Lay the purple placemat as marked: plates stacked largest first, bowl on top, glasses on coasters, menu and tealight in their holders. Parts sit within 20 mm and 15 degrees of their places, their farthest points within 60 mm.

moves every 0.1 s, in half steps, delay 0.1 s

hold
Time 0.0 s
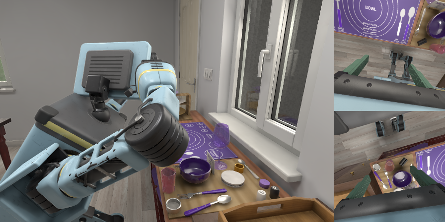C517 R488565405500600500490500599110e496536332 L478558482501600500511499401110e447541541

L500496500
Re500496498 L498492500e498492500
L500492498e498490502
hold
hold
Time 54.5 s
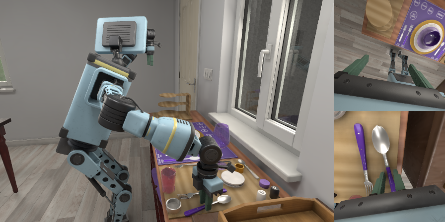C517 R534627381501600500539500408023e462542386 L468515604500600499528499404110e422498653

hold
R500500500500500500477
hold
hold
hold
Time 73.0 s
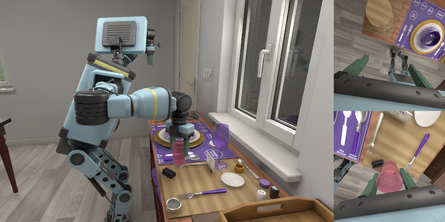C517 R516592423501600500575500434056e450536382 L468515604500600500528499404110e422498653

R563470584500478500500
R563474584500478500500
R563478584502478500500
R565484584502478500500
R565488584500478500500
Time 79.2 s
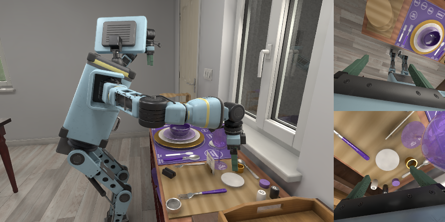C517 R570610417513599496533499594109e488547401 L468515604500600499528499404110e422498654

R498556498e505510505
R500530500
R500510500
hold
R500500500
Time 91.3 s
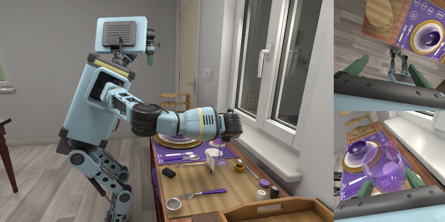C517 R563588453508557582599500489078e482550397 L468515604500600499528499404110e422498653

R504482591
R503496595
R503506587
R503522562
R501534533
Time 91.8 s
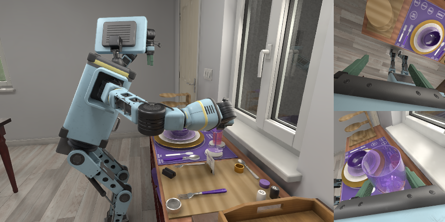C517 R564586477508557582599500490078e488553403 L468515604500600499528499404110e422498653

R501536515
R499530504
R500516500
R500504500
hold
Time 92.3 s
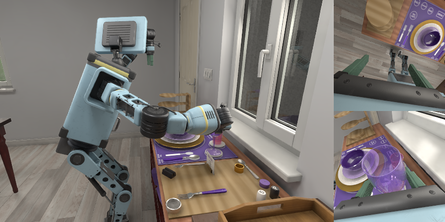C517 R564593480508557582599500489078e489555404 L468515604500600499528499404110e422498653

hold
hold
hold
R500500500500502500526
hold
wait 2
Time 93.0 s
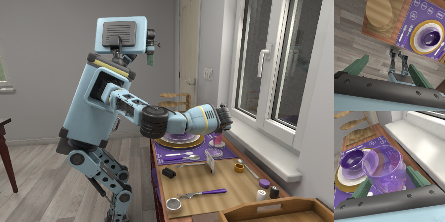C517 R564593480509557582599500489104e489555404 L468515604500600499528499404110e422498654

hold
hold
R498494491
R497484475e490482488
R495470458
R494460443
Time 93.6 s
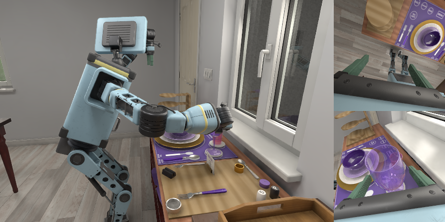C517 R564590475509557582599500489104e487552401 L468515604500600499528499404110e422498653

R494456445
R494458454
R500472465498500500497
R508492475496504501500
R518516473490512506490
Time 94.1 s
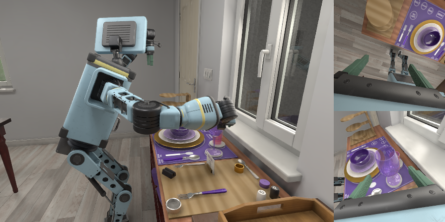C517 R563581463510558581599500488101e483549398 L468515604500600499528499404110e422498653

R531538462486518509500
R539554453482524508489
R543566446480528508500
R542570442480530508489
R544570440480532508500
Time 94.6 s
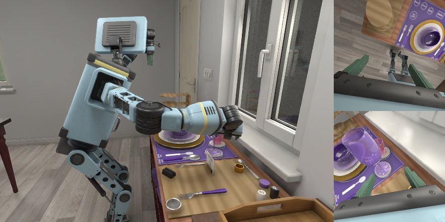C517 R574596450522571567594504465069e486551400 L468515604500600499528499404110e422498653

R544568440480532506490
R541566444481532502500
R533558454485526501496
R523544470492518500500
R514530483494510501500
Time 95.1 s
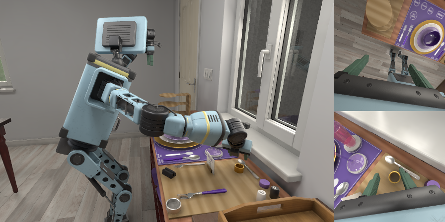C517 R584612437534580549581501442054e489554404 L468515604500600499528499404110e422498653

hold
hold
hold
hold
hold
R500512500
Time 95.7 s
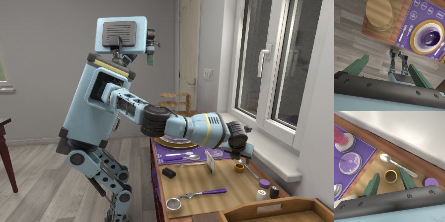C517 R584614436535581547580500441054e489555404 L468515604500600499528499404110e422498653

R500524500
R500536502
R500540500
R500536500
R500524500
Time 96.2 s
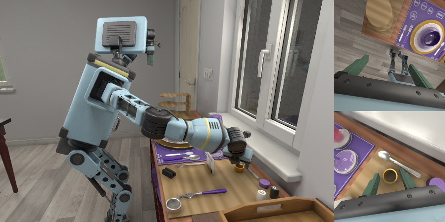C517 R584622436535581547580500441054e490559406 L468515604500600499528499404110e422498653

R500512500
hold
hold
R500500500502500502477
hold
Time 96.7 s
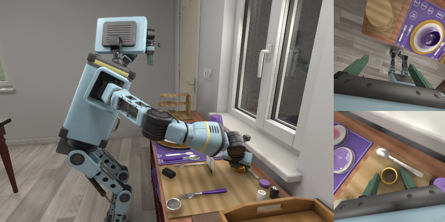C517 R584624436535581547580500441053e491559407 L468515604500600499528499404110e422498653

R500500502500500500500
hold
hold
hold
R500480500
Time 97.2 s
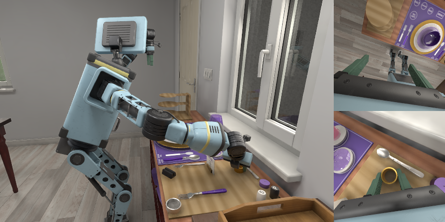C517 R584624436534581548580501441040e491559407 L468515604500600499528499404110e422498653

R500458500
R500430500e493464484
R500410502e492456482
R501396506
R497396512
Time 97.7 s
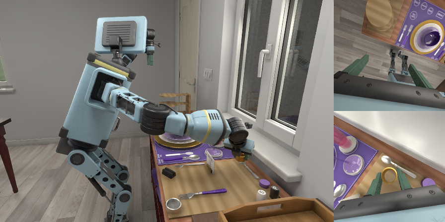C517 R584605437534581547580501441040e489550403 L468515604500600499528499404110e422498654

R498392520
R497396532
R494402544
R494408556
R493416568
